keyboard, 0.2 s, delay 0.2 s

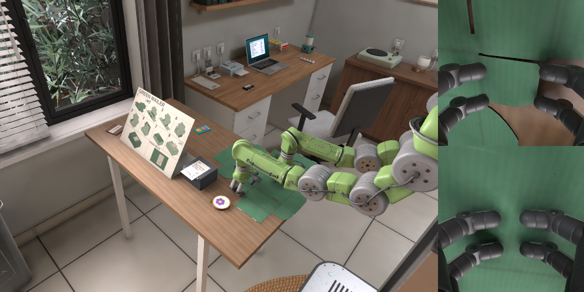R 359 955 1017, -1 100 0, -51 0 -86, 16, tips 19 -16 128, 18 16 128, -18 16 129, -18 -16 129. L 179 942 946, 16 97 18, -65 24 -72, 49, tips 18 34 131, 18 -31 130, -18 -31 130, -18 33 131. Base. Camera 953, 4 60 80, 100 -7 0

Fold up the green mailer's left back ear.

R> z14 thumb 0 -1 0 index 0 1 0 middle 0 2 1 ring 0 -2 1 L> d3 r11 w4 x13 thumb 0 -4 -1 index 0 7 -2 middle 0 7 -2 ring 0 -6 -2
